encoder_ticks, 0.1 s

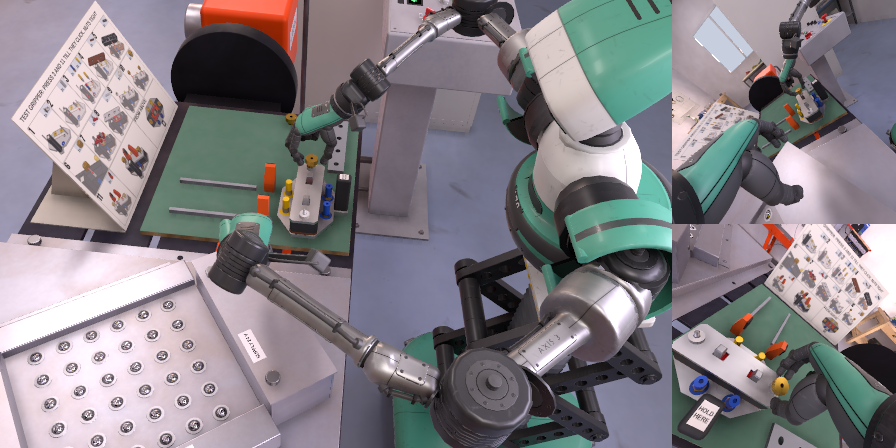R joints 107 74 -104 127 55 -65 64, 490 -243 89, -1 -1 -100, 100 -4 -1, 33, tips 14 22 124, 24 69 125, 7 71 125, -10 40 63, -21 39 57. L joints 99 47 -84 81 130 -67 -61, 560 116 179, 1 -21 -98, -4 98 -21, 67, tips 15 -6 125, 24 -88 126, 6 -88 125, -10 -40 66, -21 -39 59. Torso joints 204. Base. Camera 480 752 951, -4 -68 -73, -100 -2 7
3265,2892,869,3494,2671,1311,2776,33,14,22,124,24,69,125,7,71,125,-10,40,63,-21,39,57,3174,2586,1095,2968,3525,1281,1357,67,15,-6,125,24,-88,126,6,-88,125,-10,-40,66,-21,-39,59,204,0,0,2048

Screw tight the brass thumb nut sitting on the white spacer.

3257,2942,879,3465,2790,1448,2488,23,15,27,124,24,66,125,7,66,125,-10,40,66,-21,40,58,3174,2586,1095,2968,3525,1281,1357,68,15,-6,125,24,-88,126,6,-88,125,-10,-40,65,-21,-39,59,204,0,0,2048
